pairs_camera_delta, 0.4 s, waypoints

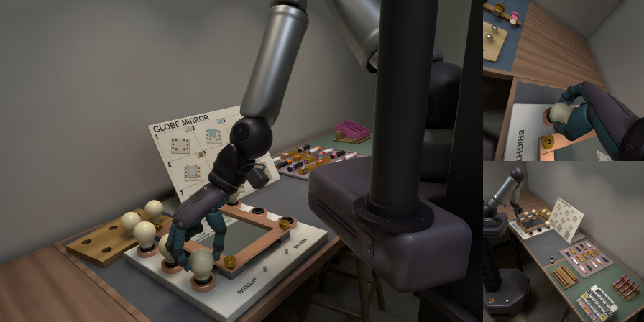R -74 176 626, 5 95 31, -95 15 -29, 38, tips 16 20 124, 24 72 125, 6 73 125, -10 43 56, -22 42 51. Base. Camera 436, -6 -95 -31

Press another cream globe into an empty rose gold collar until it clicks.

position x=+1 y=-1 z=-1 rotation rx=+0.0 ry=+0.0 rz=-0.1 grip=+14 thumb thumb_x=+0 thumb_y=-9 thumb_z=+0 index index_x=+0 index_y=+9 index_z=+0 middle middle_x=+0 middle_y=+9 middle_z=+0 ring ring_x=+0 ring_y=-1 ring_z=+2 little little_x=+0 little_y=+0 little_z=+2 | base forward=+0 left=+0 turn_left=+0.0
